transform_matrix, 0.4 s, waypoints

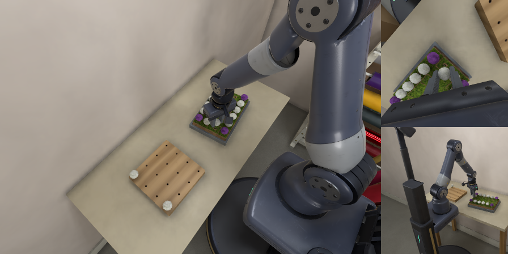R 422 -65 97, 0 0 -100, 38 93 0, 28. Base. Camera 228 332 770, 33 -40 -86, -78 -63 -1
matrix: -0.927 0.376 0.002 0.422 0.376 0.927 0.002 -0.065 -0.001 0.003 -1.000 0.097; gripper: 0.028
base: 0.000 0.000 0.000

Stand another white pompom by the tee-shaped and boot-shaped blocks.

matrix: -0.927 0.376 0.003 0.422 0.376 0.927 0.002 -0.066 -0.002 0.003 -1.000 0.088; gripper: 0.019
